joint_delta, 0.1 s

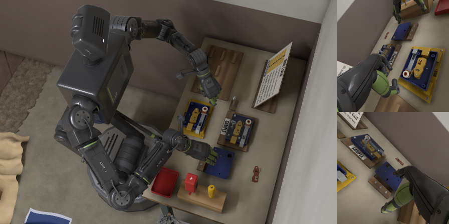R joints 53 38 -73 115 30 -76 62, 461 -84 91, -2 3 -100, 98 21 -1, 96, tips 15 -13 123, 21 104 125, 4 106 125, -13 107 122, -28 104 102. L joints 14 42 -23 122 46 -74 1, 413 183 86, 0 1 -100, -78 63 0, 16, tips 17 -25 107, 17 -69 108, 6 -43 74, -10 -41 64, -22 -39 59. Torso joints 443. Base. Camera 669 -725 1755, -22 42 -88, 94 33 -7

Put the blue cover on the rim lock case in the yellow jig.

R508444496396477516532500t500500500i500502499m500499500r500500500l500499500 L512506531530478450584501t500500500i500501500m500500500r500500501l501500501 T501 B500500500
